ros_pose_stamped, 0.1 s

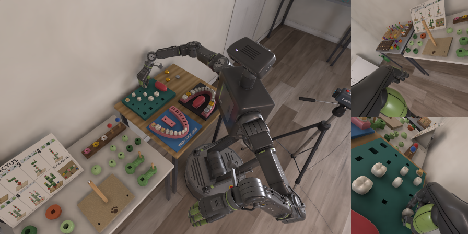R 496 -482 45, 0 1 -100, 79 62 1, 3, tips 15 34 124, 15 61 125, 6 44 71, -10 40 63, -21 39 57. L 334 485 328, 0 0 -100, -100 0 0, 96, tips 15 12 123, 21 -106 124, 4 -106 125, -13 -107 122, -28 -104 102. Base. Camera 487 647 1124, -12 -59 -80, -98 18 1
right_pose: {position: {x: 0.4962, y: -0.4820, z: 0.0450}, orientation: {x: -0.437, y: -0.899, z: -0.005, w: 0.003}}
right_gripper: {position: 0.0027}
right_thumb: {thumb_x: 0.0153, thumb_y: 0.0345, thumb_z: 0.1240}
right_index: {index_x: 0.0155, index_y: 0.0607, index_z: 0.1252}
right_middle: {middle_x: 0.0065, middle_y: 0.0437, middle_z: 0.0711}
right_ring: {ring_x: -0.0097, ring_y: 0.0399, ring_z: 0.0628}
right_little: {little_x: -0.0209, little_y: 0.0391, little_z: 0.0566}
left_pose: {position: {x: 0.3341, y: 0.4855, z: 0.3276}, orientation: {x: 0.707, y: -0.707, z: 0.000, w: 0.001}}
left_gripper: {position: 0.0960}
left_thumb: {thumb_x: 0.0150, thumb_y: 0.0120, thumb_z: 0.1231}
left_index: {index_x: 0.0211, index_y: -0.1056, index_z: 0.1242}
left_middle: {middle_x: 0.0040, middle_y: -0.1062, middle_z: 0.1253}
left_ring: {ring_x: -0.0126, ring_y: -0.1069, ring_z: 0.1215}
left_little: {little_x: -0.0282, little_y: -0.1044, little_z: 0.1022}
base: {forward: 0.0000, left: 0.0000, turn_left: 0.000}

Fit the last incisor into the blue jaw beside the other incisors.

right_pose: {position: {x: 0.4963, y: -0.4818, z: 0.0450}, orientation: {x: -0.437, y: -0.899, z: -0.005, w: 0.003}}
right_gripper: {position: 0.0000}
right_thumb: {thumb_x: 0.0159, thumb_y: 0.0418, thumb_z: 0.1218}
right_index: {index_x: 0.0165, index_y: 0.0527, index_z: 0.1232}
right_middle: {middle_x: 0.0065, middle_y: 0.0437, middle_z: 0.0686}
right_ring: {ring_x: -0.0097, ring_y: 0.0399, ring_z: 0.0604}
right_little: {little_x: -0.0201, little_y: 0.0391, little_z: 0.0554}
left_pose: {position: {x: 0.3343, y: 0.4853, z: 0.3276}, orientation: {x: 0.707, y: -0.707, z: 0.000, w: 0.000}}
